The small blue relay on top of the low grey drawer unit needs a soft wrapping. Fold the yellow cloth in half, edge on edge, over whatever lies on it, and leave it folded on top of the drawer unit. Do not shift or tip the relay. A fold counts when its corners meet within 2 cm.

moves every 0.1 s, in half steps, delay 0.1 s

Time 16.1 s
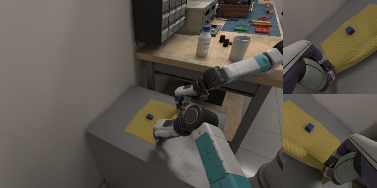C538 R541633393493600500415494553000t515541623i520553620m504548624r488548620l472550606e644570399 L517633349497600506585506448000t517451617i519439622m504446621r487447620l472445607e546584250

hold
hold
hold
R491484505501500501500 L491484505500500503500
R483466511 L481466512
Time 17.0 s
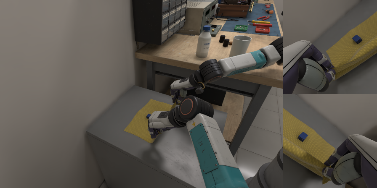C538 R535625397492600502415492552000t515541623i520553620m504548624r488548620l472550606e641569402 L511625353494600506585508448000t517451617i519439622m504446621r487447620l472445607e542583254

R500500500 L500498500501500501500
R500500500
hold
hold
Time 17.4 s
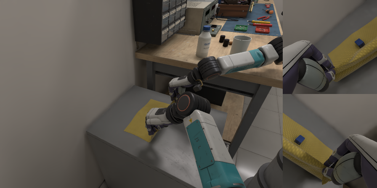C538 R534623398492600502415492552000t515541623i520553620m504548624r488548620l472550606e640569402 L510623354494600507585509448000t517451617i519439622m504446621r487447620l472445607e542583254

hold
L499500499
hold
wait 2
R483492511501500501500 L484492509
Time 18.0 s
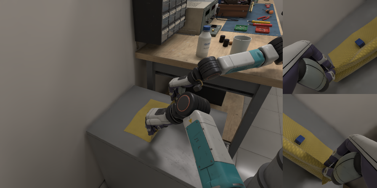C538 R534623398492600502415492552000t515541623i520553620m504548624r488548620l472550606e640569402 L510623353494600507585509448000t517451617i519439622m504446621r487447620l472445607e542583254

R465484521 L467484520500500503500e475494520
R449482531503500503500e457500515 L451484532501500504500e466492531
R442488537503500503500 L441488539501500504500
R435500541504500504500 L435500541501500504500
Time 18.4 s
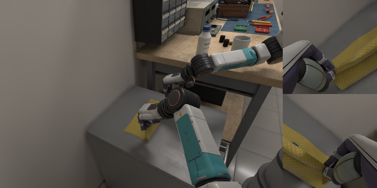C538 R526621403490599504415489552000t515541623i520553620m504548624r488548620l472550606e634569404 L502621359492599507585511448000t517451617i519439622m504446621r487447620l472445607e537582258

R430516543504500504500 L433516543501500504500
R433528540504500504500 L435528541503500506500
R438536539504500504500 L438538539503500506500
R448546532 L448546532501500504500
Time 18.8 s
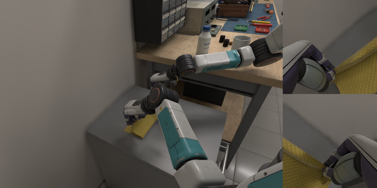C538 R511625412487599506416486552000t515541623i520553620m504548624r488548620l472550606e622571403 L487625368488599508584514448000t517451617i519439622m504446621r487447620l472445607e532580269

R458548525504500502500 L458548525501500504500
R470544517506502503500 L470544517501500504500e493492528
R481538512 L481538512501500504500
R490526507 L490526507
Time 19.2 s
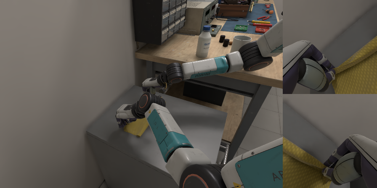C538 R502635417486599509416484552000t515541623i520553620m504548624r488548620l472550606e611574399 L478635373486599508584517448000t517451617i519439622m504446621r487447620l472445607e530578277

R496516504501500501500 L497516506501500501500
L499506501
hold
hold
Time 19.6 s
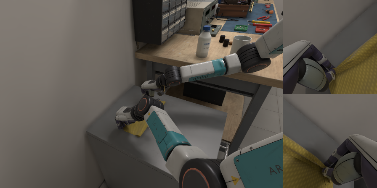C538 R501639418485598510416483552000t515541623i520553620m504548624r488548620l472550606e608574398 L477639374485598509584518448000t517451617i519439622m504446621r487447620l472445607e530578280

R500500500
Rt505535479m501489494 L500500500
R499496501t504526485i500488495m501497497r499504500l500504501 L499498501t501489494i501517495m501502499r500498500l500498500
R497492503t501507495i501500500m500501497r499509501l499510502 L497492503t499504502i501507499m501496501r500493500l500495501
R497486503t500493499i500509502m499511500r500512500l501511501 L497486503t498515505i501500500m500491502l500492501
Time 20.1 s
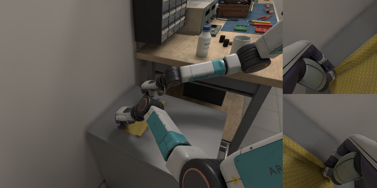C538 R501638419485598510416483552000t515541623i521553620m505549624r488548620l472551606e608574398 L477639374485598509584518448000t517451617i519439622m504446621r487447620l472445607e530578280

R499480501t499491499i500510502m499511500r500511500l501509501 L497478500t497517505i501498500m500491502r500493500
R500470500t499489501i499509502m500513501l501505500e506490516 L500470497t498515503r500495500l501495500
R501464499t500495501i500503501m500506500l500504500 L501466499t499506501l500496500
R501476499t500499500m500502500l500504500 L501476499t500501500l499496500
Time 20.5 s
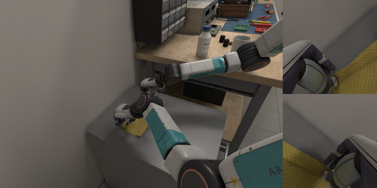C538 R500634419485598510416482552013t515533622i521563623m504561623r487562620l472562608e609573400 L476634375485598509584518448014t515467622i521438623m504437623r487438620l472437608e529578279

R501492499t500501500l499504500 Ll499497500
Ri500499500 Lm500501500
Rl500501500 Lt500499500l501500500
R501494499t500499500i500501500m500501500r500502500 L503494500t500501500i500499500m500499500r500498500
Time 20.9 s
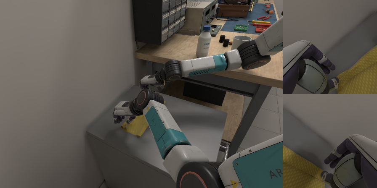C538 R500631419485598510416483552016t515532622i521563623m504563623r487563620l472567608e609572401 L476631375485598509584518448016t515468622i521437623m504437623r487437620l472433608e529578278

R507472496t500495500i500505500m500505500r500506500l501503500 L507472496t500505500i500495500m500495500r500495500l501497500
R514448492t500492500i500509500m500508500r501508499l501507500 L514448492t500508500i500491500m500491500r500492500l500493500
R523436487t500489500i500510500m500510500r501509499l500509499 L522438488t500510500i500490500m500490500r500491500l500492499e491498476
R529438484t500489500i500511500m500511500r500510500l500509499 L528438483t500511500i500489500m500489500r500490500l500492499
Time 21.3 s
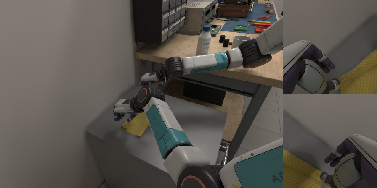C538 R502625418485598510416482552024t515528622i521567623m504568623r487568620l472570608e612572402 L478625374485598509584518448025t515472622i521432623m504433623r487432620l473430608e528578276

R526450484t500489500i500511500m500511500r500512500l500508499 L529450484t500511500i500489500m500489500r500489500l501492499
R522466485t500489500i500511500m500511500r500512500l500508498 L525466485t500511500i500489500m500489500r500489500l501492498
R514482492l500508498 L513482491i500493500l500492498
R504494496 Ll499494498
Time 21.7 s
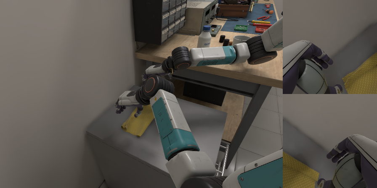C538 R508614414485598510416482552052t515514622i521581623m504582623r488582619l472581607e618570405 L484614370485598509584518448052t515485622i521418623m504418623r487419620l473420607e528578271

hold
hold
L486506505
L468516513
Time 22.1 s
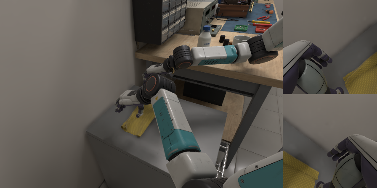C538 R508614414485598510416483552060t515510622i521585623m504585623r488586619l472586605e618570406 L484614370485598509584518448059t515489622i521415623m504415623r487415620l472414605e528578271

L455526520
R500498500 L450532522
L445540523
L445548523
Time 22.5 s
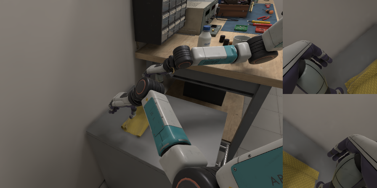C538 R508614414485598510416483552060t515510622i521585623m504585623r488586619l472586605e618570406 L475619374485598509584518448059t515489622i521415623m504415623r487415620l472414605e525576276

L458550520
L473550515e495488532
L483546508
L491538505
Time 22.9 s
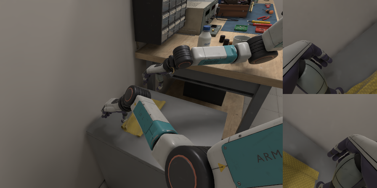C538 R508614414485598510416483552060t515510622i521585623m504585623r488586619l472586605e618569406 L466631378485598509584517448059t515489622i521415623m504415623r487415620l472414605e524573285

L497530503
L500522500
L501514499
L500508497
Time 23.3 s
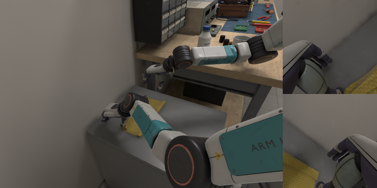C538 R508614414486598510416483552060t515510622i521585623m504585623r488586619l472586605e619569406 L464638379485598509584518448059t515489622i521415623m504415623r487415620l472414605e525573289

R499500501 L494504500
R497500500 L489504500t501501500
L486504499
L483504499
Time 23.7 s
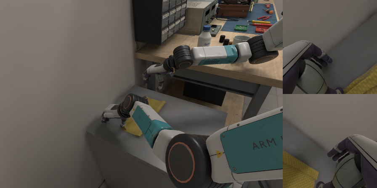C538 R508614414485598510416483552060t515510622i521585623m504585623r488586619l472586605e618569406 L463639379485598509584518448059t515489622i521415623m504415623r487415620l472414605e524572290

L486504499
L489502500
L494498500
L497492500
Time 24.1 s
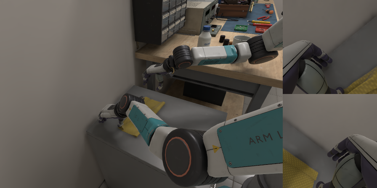C538 R508614414485598510416483552060t515510622i521585623m504585623r488586619l472586605e618569406 L460639379485598509584517448060t516490622i521415623m504415623r487415620l472414605e523571291

L500478500t499501501
L503462500t499500500
L509438495
L519420488e486504456
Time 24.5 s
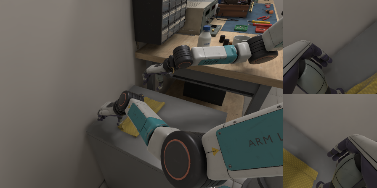C538 R508614414485598510416483552060t515510622i521585623m504585623r488586619l472586605e618569406 L460634379485598509584518448061t515491622i521415623m504415623r487415620l472414605e522571290

L539422475e494510443
L555436465e505516441
L555452465e510514449
L546466471e510512461
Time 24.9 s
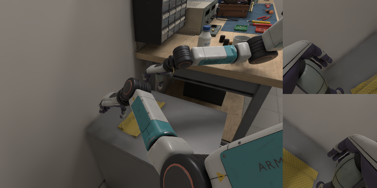C538 R508614414485598510416483552060t515510622i521585623m504585623r488586619l472586605e618570406 L468618374484598509584518448060t515490622i521415623m504415623r487415620l472414605e521573278

L528484483
hold
L500498500
hold
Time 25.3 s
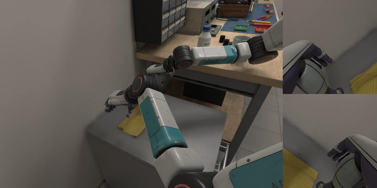C538 R508614414485598510416483552060t515510622i521585623m504585623r488586619l472586605e618570406 L474614370485598509584518448060t515490622i521415623m504415623r487415620l472414605e523575272

hold
hold
L501500504
L501498507
